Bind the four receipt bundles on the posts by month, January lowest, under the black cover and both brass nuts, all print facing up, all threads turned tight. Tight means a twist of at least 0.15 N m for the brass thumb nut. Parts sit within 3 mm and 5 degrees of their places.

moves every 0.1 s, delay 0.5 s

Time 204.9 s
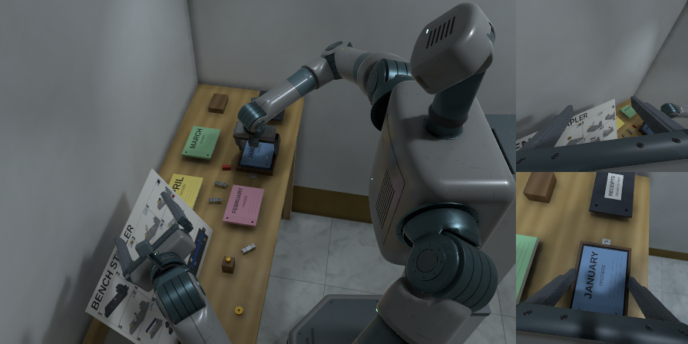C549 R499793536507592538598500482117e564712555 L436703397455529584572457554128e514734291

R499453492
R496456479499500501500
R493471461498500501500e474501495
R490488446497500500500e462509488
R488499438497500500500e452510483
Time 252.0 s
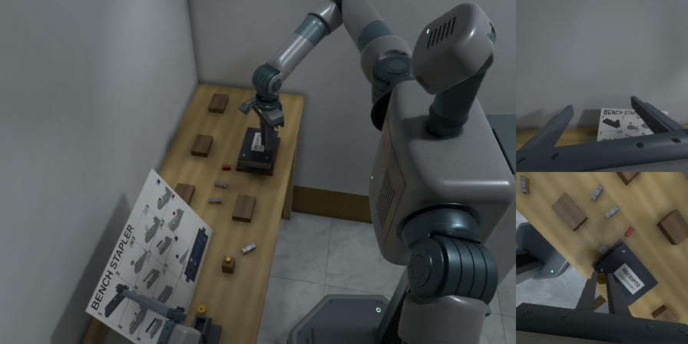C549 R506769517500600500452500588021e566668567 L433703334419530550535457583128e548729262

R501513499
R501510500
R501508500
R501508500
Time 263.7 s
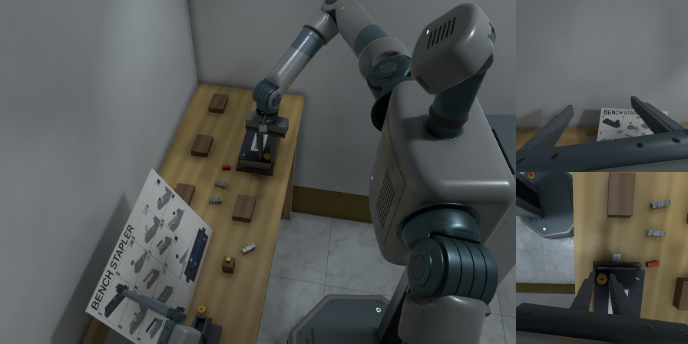C549 R506783517500600500402500521031e562675566 L433703334419530550536457583128e548730262

R501499500500429500500
R501499500500429500500
R501499499500429500500
R501499499500430500500e497498500
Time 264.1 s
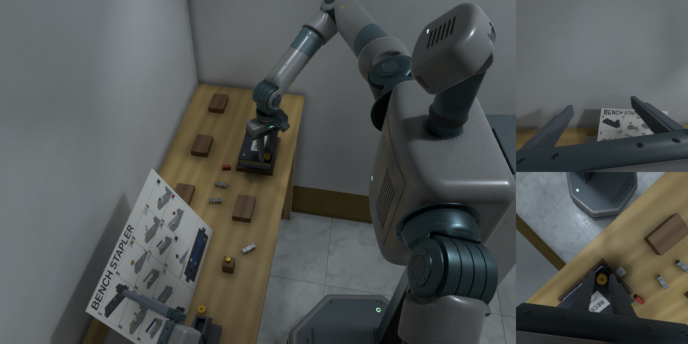C549 R506783517500600500418500443031e561674566 L433703334419530550535457583128e548729262

R501499499500430500500
R501499500500429500500
R501499500500429500500
R501499500500429500500
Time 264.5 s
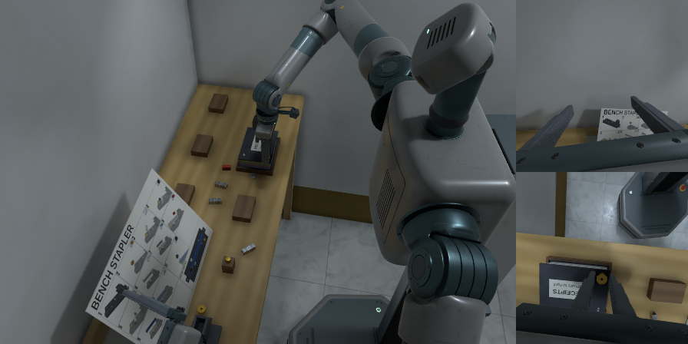C549 R506783517500600500487500401031e562674566 L433703334419530550535457583128e548729262

R501499500500429500500
R501499500500429500500e496496500
R501499499500429500500
R500499499500429500500
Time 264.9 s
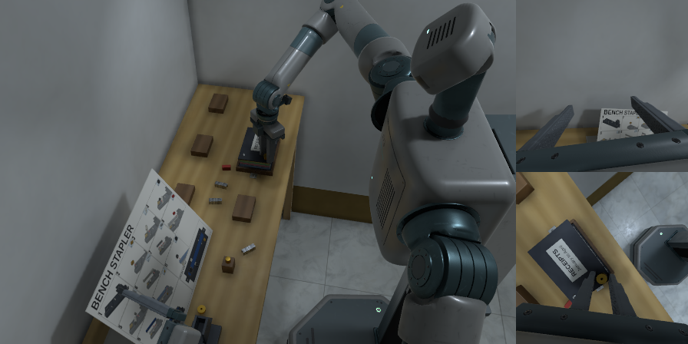C549 R506783517500600500564500423031e561674566 L433703334419530550535457583128e548730262

R501499499500429500500
R501499500500430500500
R501499500500430500500
R501499500500429500500
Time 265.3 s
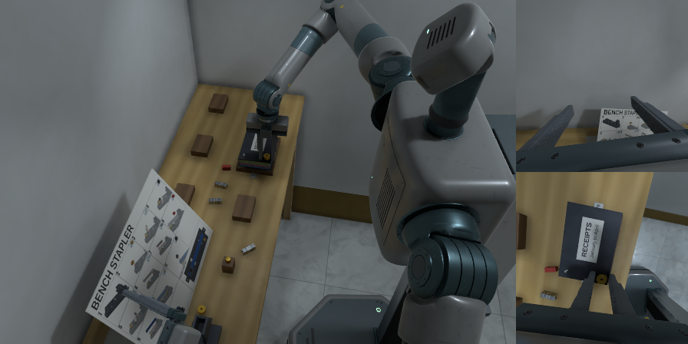C549 R506783517500600500600500496031e561673566 L433703334419530550536457583128e548729262

R501500499500429500500
R501499499500429500500
R501499499500429500500
R501499500501437500482e496498500
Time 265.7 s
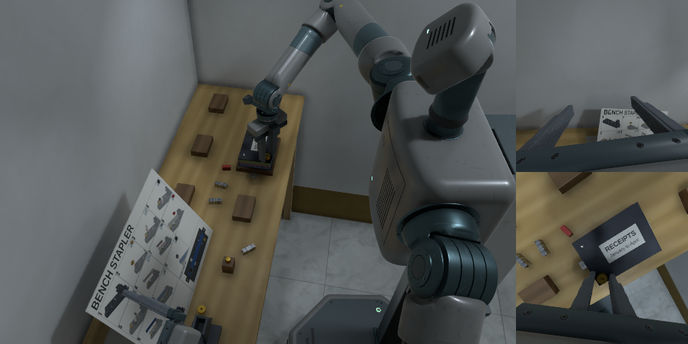C549 R506783517500600500571500571031e561673566 L433703334419530550535457583128e548729262

R501499500501475501500
R500499499500520501500
R500499499500554500500
R501499499500567500500
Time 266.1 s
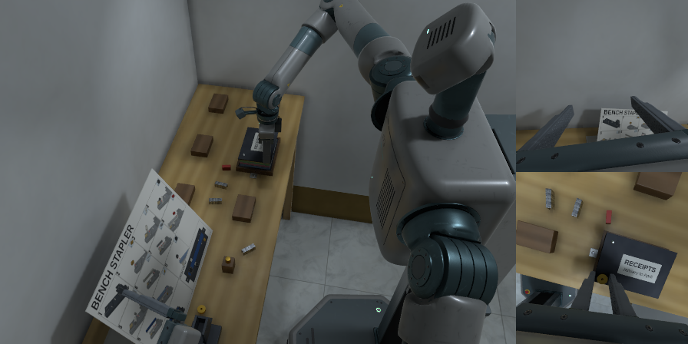C549 R506783517500600500495501600031e561673566 L433703334419530550535457583128e548729262

R501499499500570500500
R501499499500571500500
R501499500500571500500e498498500
R501499500500571500500
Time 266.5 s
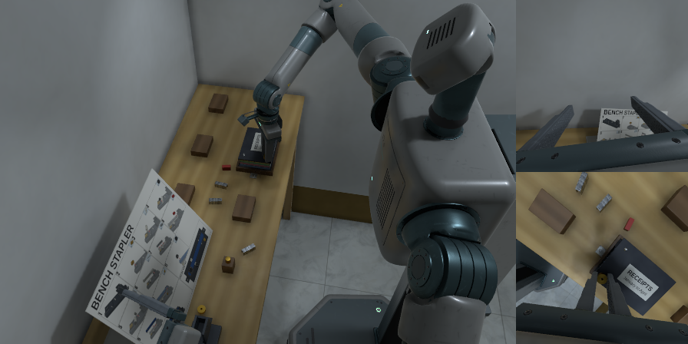C549 R506783517500600500474500597021e560672566 L433703334419530550536457583128e548730262

R501499500500571500500
R501499500500571500500
R501499500500571500500
R501499500500571500500
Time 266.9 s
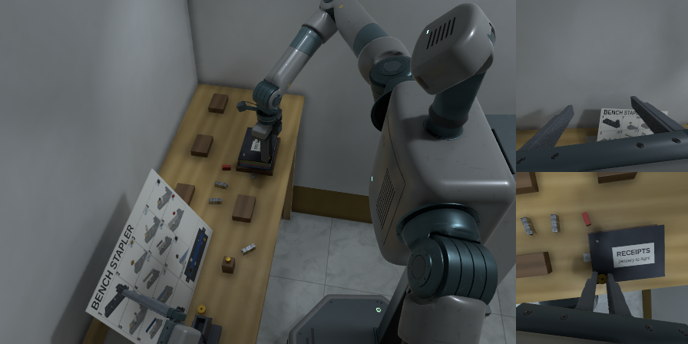C549 R506783517500600500553500585021e561673566 L433703334419530550536457583128e548730262

R501499500500571500500
R501499500500571500500
R501499500500571500500
R501499500500571500500
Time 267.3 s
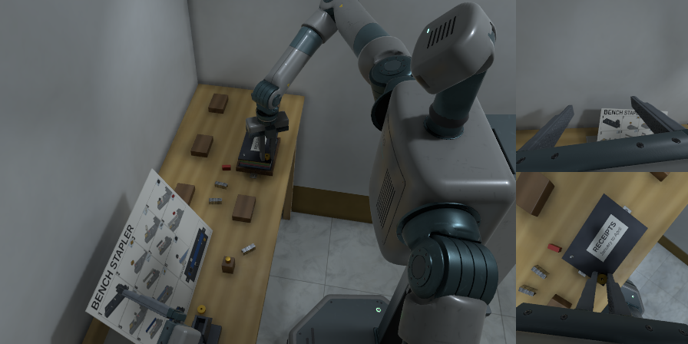C549 R506783517500600500598500518021e561673566 L433703334419530550535457583128e548729262

R501499500500571500500e498499500
R501499500500571500500
R501499499500571500500
R501499499500571500500
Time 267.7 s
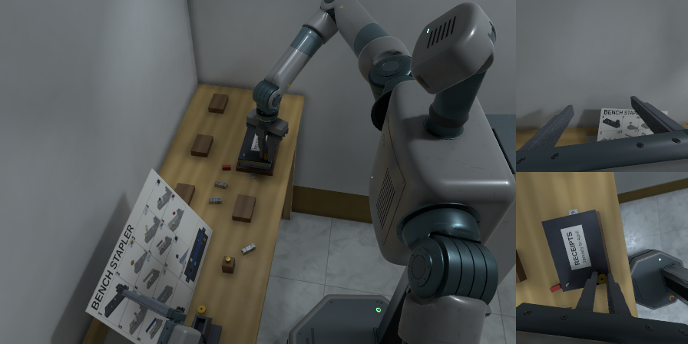C549 R506783517500600500580500440021e561674566 L433703334419530550535457583128e548729262

R501499499500571500500
R501499499500571500500
R501499499500571500500
R501499499500570500500
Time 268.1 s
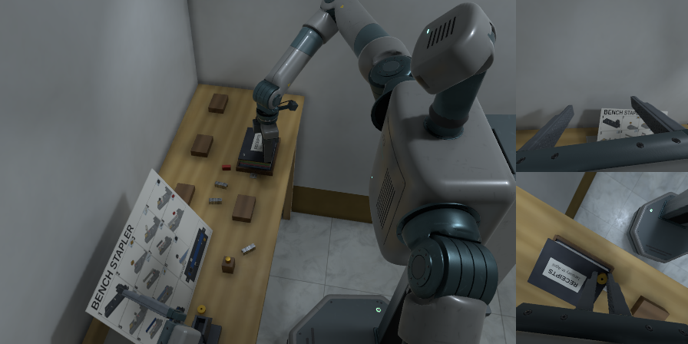C549 R506783517500600500509500400021e561674566 L433703334419530550535457583128e548729262

R501499499500570500500
R501499499500571500500e497499500
R501499499500571500500
R501499499500567500500
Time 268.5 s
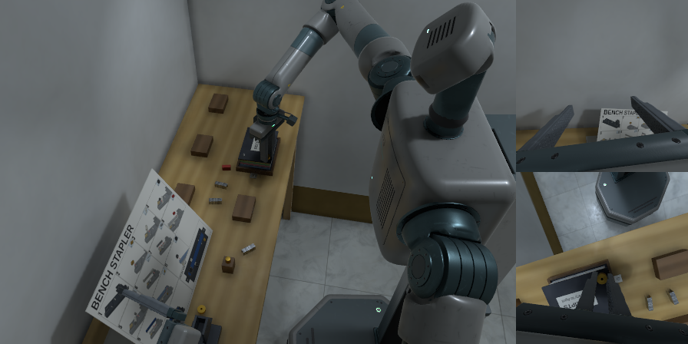C549 R506783517500600500425500434021e562674566 L433703334419530550536457583128e548729262

R501499499500548500500
hold
R501498499500509500500
hold
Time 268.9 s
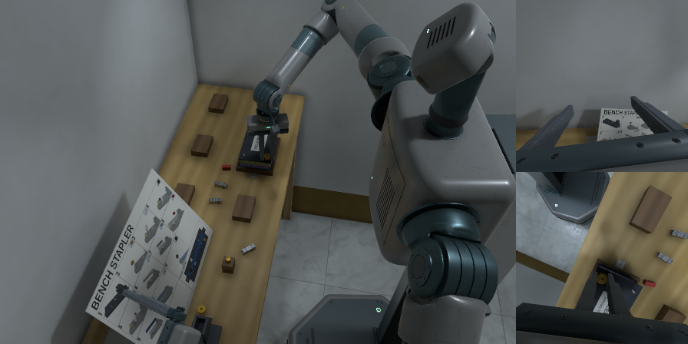C549 R506783517500600500400500500021e562675566 L433703334419530550535457583128e548729262

hold
hold
R501498499500477500510
R501498499500454500500
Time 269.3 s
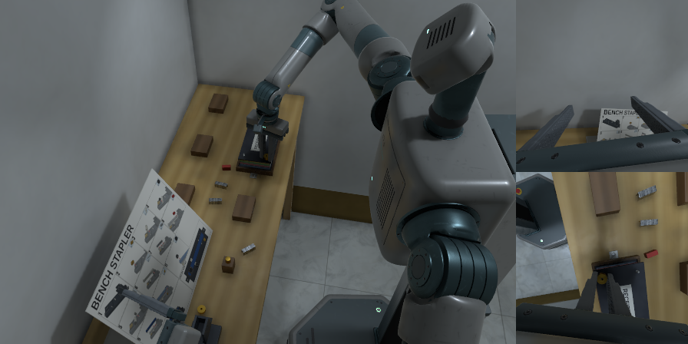C549 R506783517500600500413500549021e562675566 L433703334419530550536457583128e548730262

R501499499500435500500
R501499500500430500500
R501500500500429500500
R501499500500429500500
R501499500500429500500e497497500
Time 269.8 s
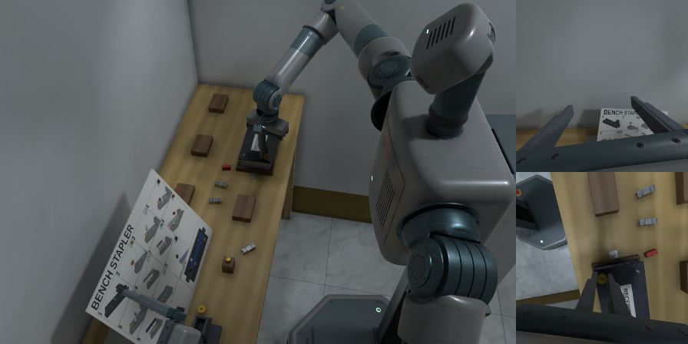C549 R506783517500600500411500546022e562675566 L433703334419530550535457583128e548730262

R501499500500429500500
R500499500500429500500
R501499499500429500500
R501499499500429500500
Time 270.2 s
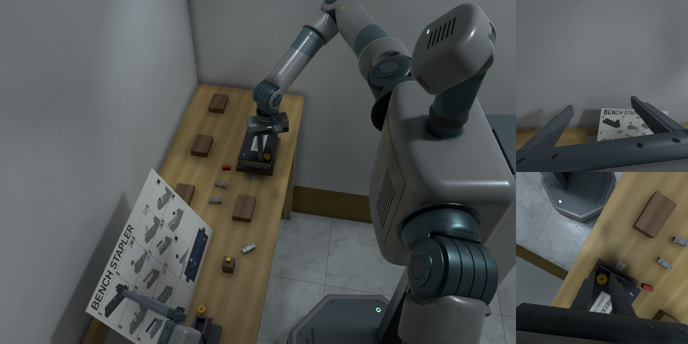C549 R506783517500600500404500471031e562675566 L433703334419530550535457583128e548729262

R501499499500429500500
R501499500500429500500
R501499500500429500500
R501499500500429500500e496496500
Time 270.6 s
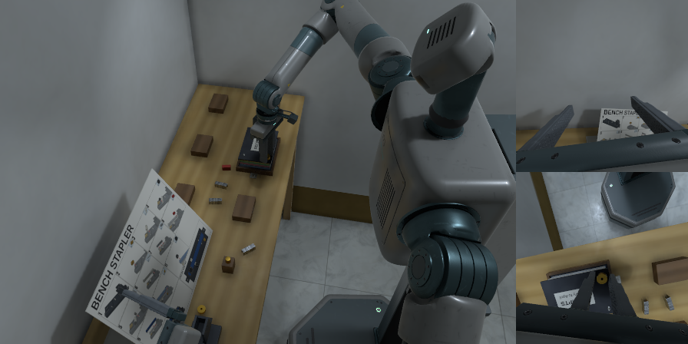C549 R506783517500600500457500410031e561674566 L433703334419530550535457583128e548729262

R501499500500429500500
R501499499500429500500
R501500499500429500500
R501499499500429500500
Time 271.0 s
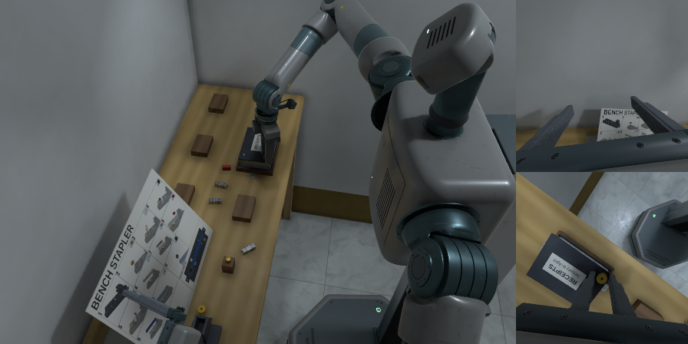C549 R506783517500600500538500408031e561674566 L433703334419530550535457583128e548729262

R501499500500429500500
R501499500500429500500
R501499500500429500500
R501499500500429500500
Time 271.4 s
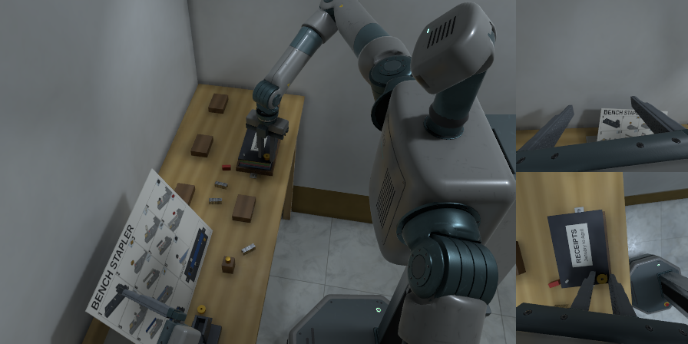C549 R506783517500600500594500466031e561673566 L433703334419530550535457583128e548729262

R501499500500429500500
R501499500500429500500e497498500
R500499499500429500500
R500499499500429500500
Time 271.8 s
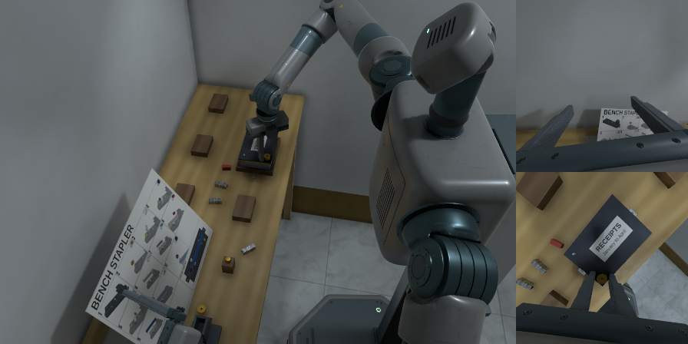C549 R506783517500600500588500547031e561673566 L433703334419530550535457583128e548729262

R501499499500436500482
R501499500500475500500
R501499500500519500500
R501499500500553500500e498499500
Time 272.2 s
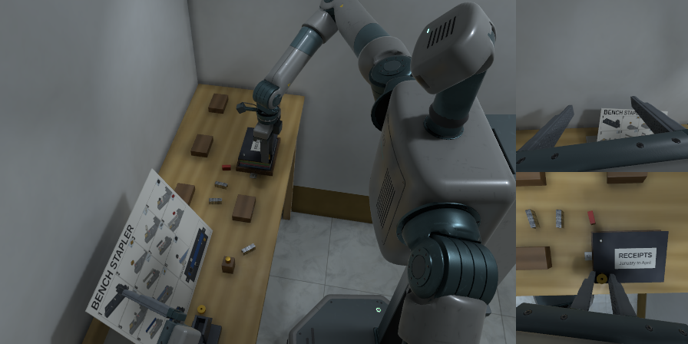C549 R506783517500600500525500597031e561673566 L433703334419530550535457583128e548729262

R501499500500567500500
R501499499500571500500
R501499499500571500500
R501499499500571500500
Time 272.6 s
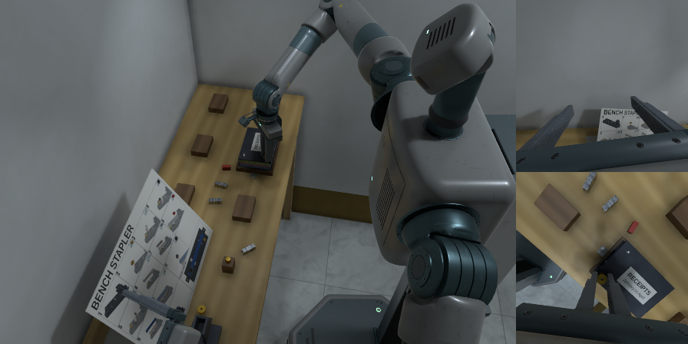C549 R506783517500600500457500590021e560673566 L433703334419530550535457583128e548730262

R501499499500571500500
R501499499500571500500
R501499499500571500500
R501499499500571500500e498499500
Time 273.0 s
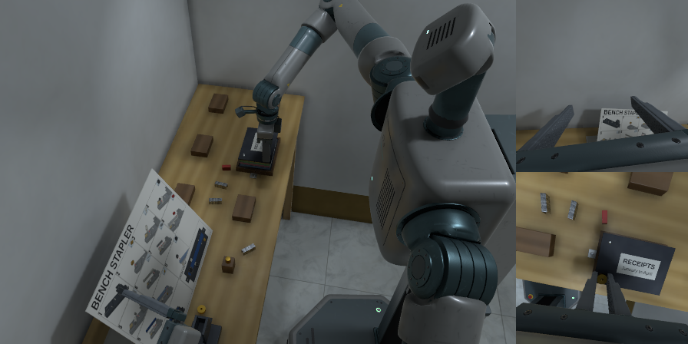C549 R506783517500600500523500597021e560672566 L433703334419530550535457583128e548730262

R501499499500571500500
R501499499500571500500
R501499499500571500500
R501499499500571500500
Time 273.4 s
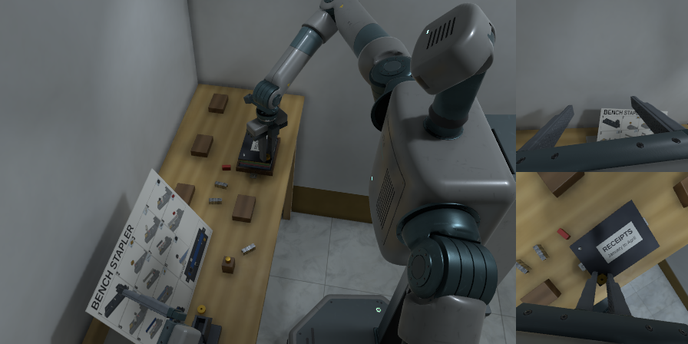C549 R506783517500600500587500549021e561673566 L433703334419530550536457583128e548730262

R501499499500571500500
R500499499500571500500
R500499499500571500500
R500499499500571500500e498500500
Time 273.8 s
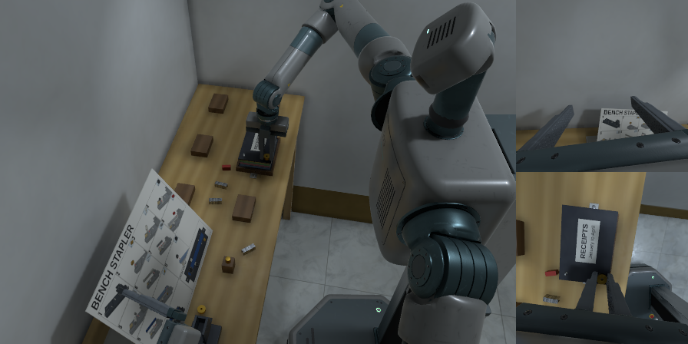C549 R506783517500600500595500468021e561673566 L433703334419530550536457583128e548729262

R500499499500571500500
R500499499500570501500
R500499500500570501500
R500499500500571501500
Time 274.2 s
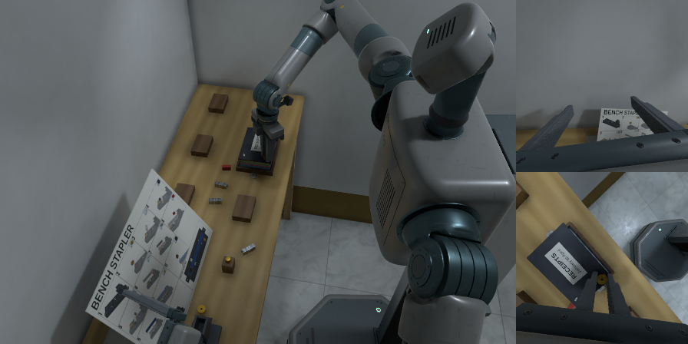C549 R506783517500600500541500409021e561674566 L433703334419530550535457583128e548729262

R500499500500571500500
R501499500500571500500
R501499500500571500500e498499500
R501499500500571500500
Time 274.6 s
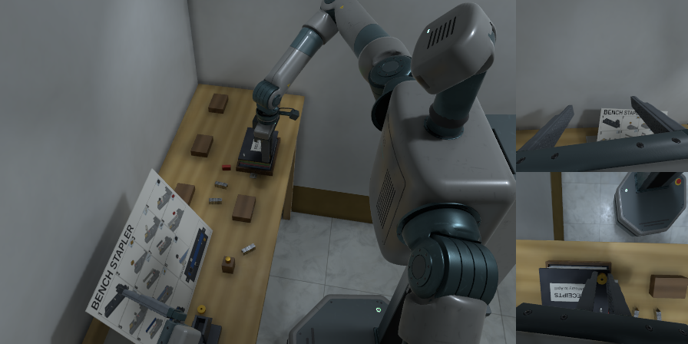C549 R506783517500600500460500408021e561674566 L433703334419530550536457583128e548729262

R501499500500567500500
R501499500500548500500
R501499500500526500500
hold
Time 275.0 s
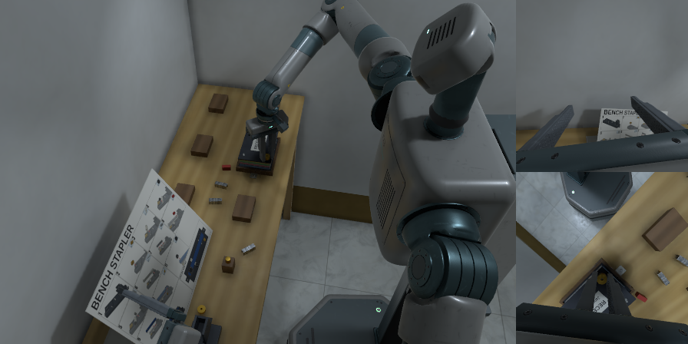C549 R506783517500600500406500467021e562675566 L433703334419530550535457583128e548729262

hold
hold
hold
R502499500500478500511
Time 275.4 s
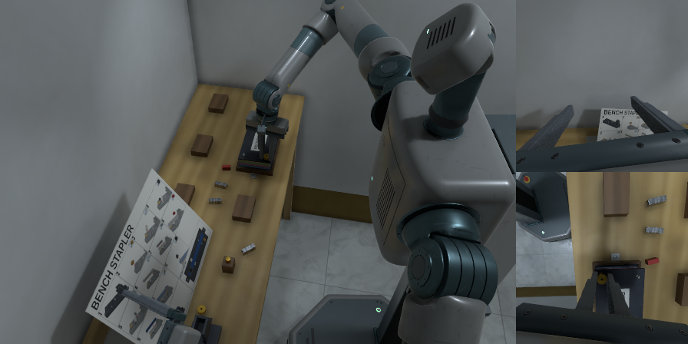C549 R506783517500600500409500542021e562675566 L433703334419530550535457583128e548729262

R502499500500457500500
R501499499500440500500
R501499499500435500500
R500499499500434500500
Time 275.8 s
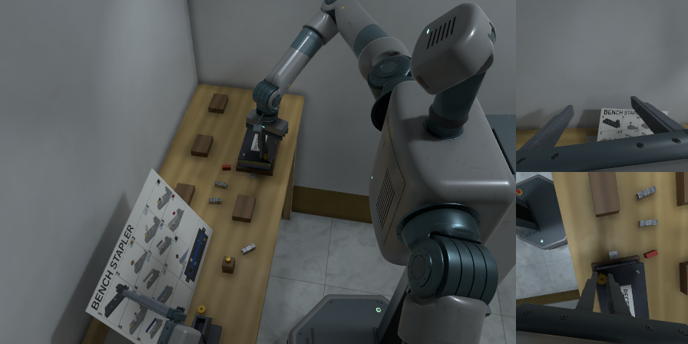C549 R506783517500600500413500549021e562675566 L433703334419530550535457583128e548729262

R501499499500434500500e497498500
R501499499500434501500
R501499500500434501500
R501499500500434500500
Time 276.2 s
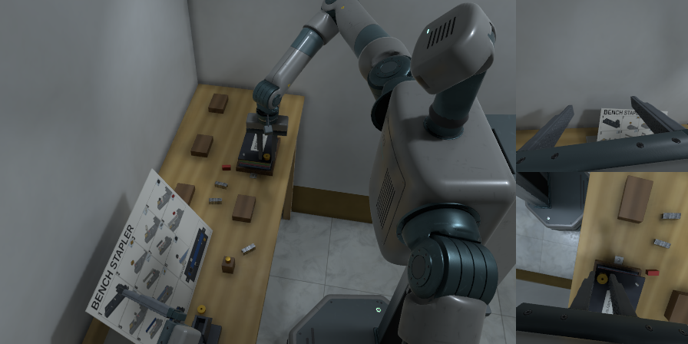C549 R506783517500600500400500503032e562675566 L433703334419530550536457583128e548729262

R501498500500434500500
R500499499500433500500
R501499500500433500500
R501499500500434500500e495498499
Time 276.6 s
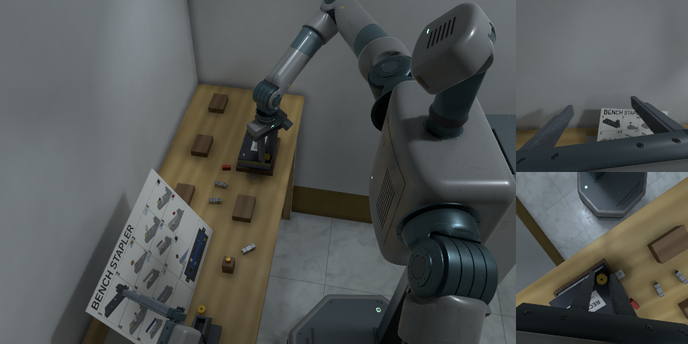C549 R506783517500600500426500432032e561674566 L433703334419530550535457583128e548729262

R501499500500434500500
R500499499500434500500
R501499499500434500500
R501499499500434500500
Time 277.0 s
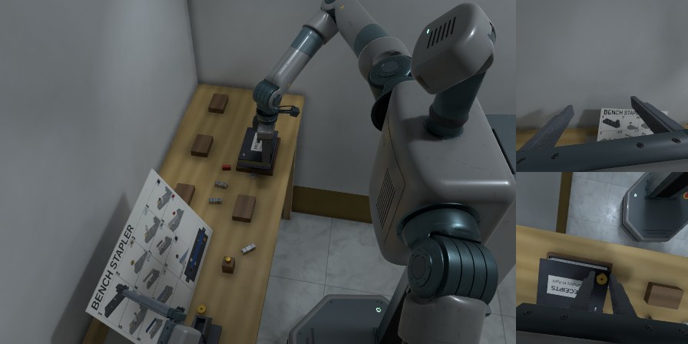C549 R506783517500600500495500400032e562674566 L433703334419530550535457583128e548729262

R501499500500434500500
R501499500500434500500
R501499500500434500500
R501499500500433500500
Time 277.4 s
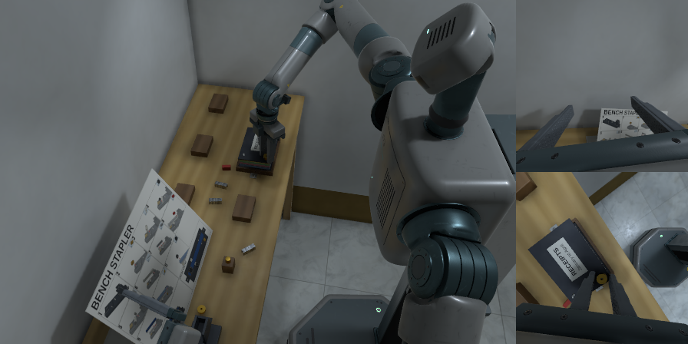C549 R506783517500600500567500425032e561673566 L433703334419530550535457583128e548729262

R501499500500433500500e497497500
R501499499500434500500
R501499499500434500500
R501499499500434500500
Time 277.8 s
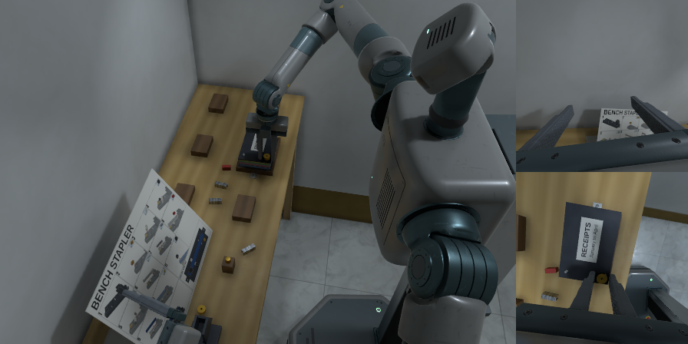C549 R506783517500600500600500493032e561673566 L433703334419530550536457583128e548729262

R501499500500441500481
R501499500500476500500
R501499500500517500500
R501499499500548500500
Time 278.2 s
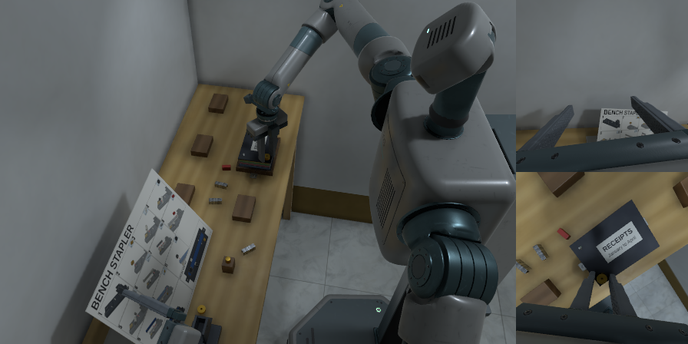C549 R506783517500600500576500565032e561673566 L433703334419530550536457583128e548729262

R501499500500561500500
R501499500500564500500e498499500
R501499500500565500500
R501499500500564500500
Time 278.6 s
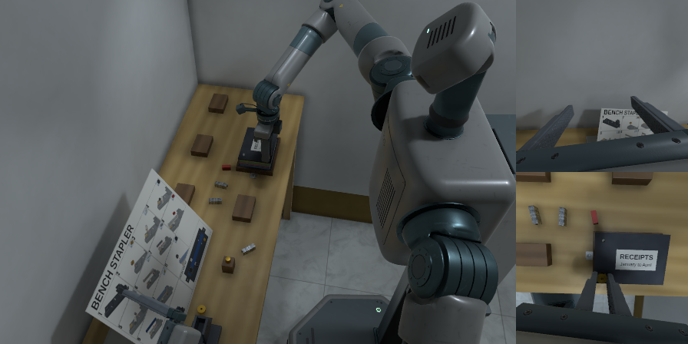C549 R506783517500600500532500595021e561673566 L433703334419530550536457583128e548729262

R501499500500564500500
R501499500500564500500
R501499500500565500500
R501499500500565500500
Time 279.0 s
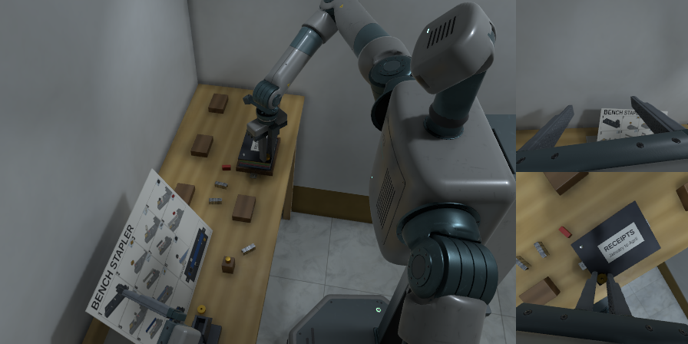C549 R506783517500600500585500553021e561673566 L433703334419530550535457583128e548729262

R501499500500563500500
R501499500500557500500
R501499500500551500500
R501499499500546500500e497498500
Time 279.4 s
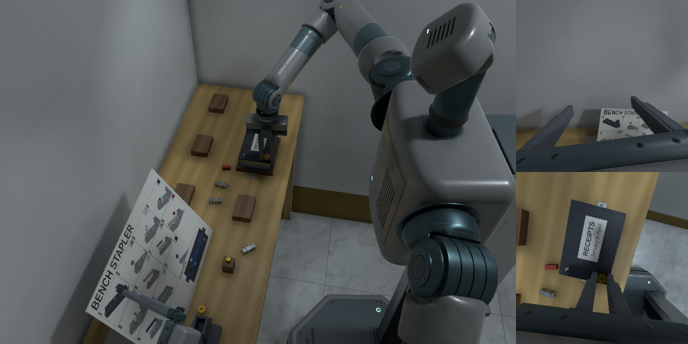C549 R506783517500600500598500481021e561673566 L433703334419530550535457583128e548729262

R501499499500544500500
R501499499500543500500
R501499499500543500500
R501499499500544500500
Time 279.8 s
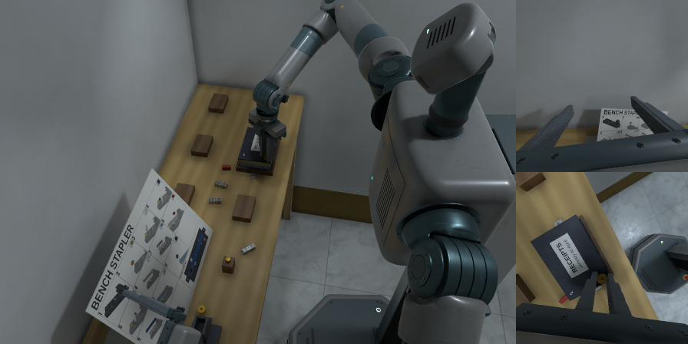C549 R506783517500600500562500421021e562674566 L433703334419530550536457583128e548729262

R501499499500544500500
R501499499500544500500
R501499499500543500500
R501499499500543500500
